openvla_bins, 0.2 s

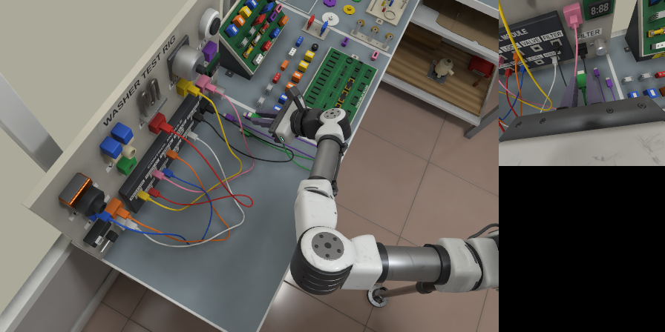R 24 -127 1068, -77 -16 62, 47 -80 38, 16. Camera 1095, 9 -39 -92

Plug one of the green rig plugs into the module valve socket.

121 115 106 128 128 128 0
